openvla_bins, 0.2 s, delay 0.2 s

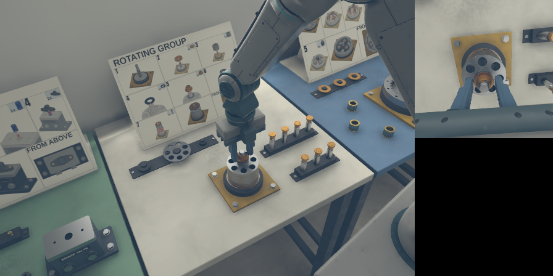R 90 40 848, 10 71 69, 89 -37 25, 36. Camera 746, -10 -72 -69

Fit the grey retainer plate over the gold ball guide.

120 113 120 128 127 127 176
